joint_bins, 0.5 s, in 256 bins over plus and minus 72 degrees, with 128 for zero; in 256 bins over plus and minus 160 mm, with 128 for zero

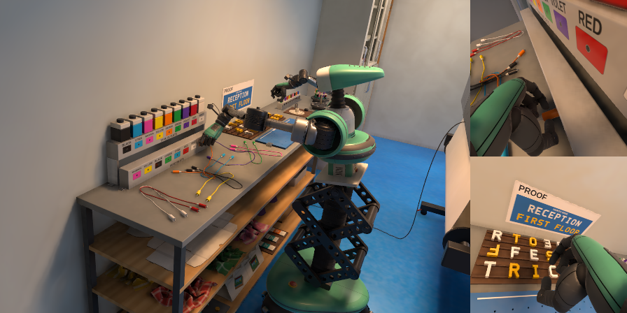R joints 48 84 -12 127 64 -83 65, 491 -339 227, 24 11 -96, 89 -42 17, 12, tips 17 28 107, 17 66 108, 6 43 75, -10 41 66, -22 39 60. L joints 103 11 -106 60 64 -96 146, 671 142 38, 33 0 -94, 2 -100 1, 9, tips 15 -30 106, 18 -63 107, 7 -44 63, -10 -43 57, -22 -41 51. Torso joints 205. Base. Camera -265 1698 756, 40 -83 -39, -88 -47 9

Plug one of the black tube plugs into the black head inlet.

128 128 128 128 128 128 128 32 128 128 128 128 128 128 128 128 128 128 128 128 128 128 128 131 136 130 145 128 122 135 35 129 128 128 128 128 128 128 128 134 128 129 132 128 130 134 128 128 128 128
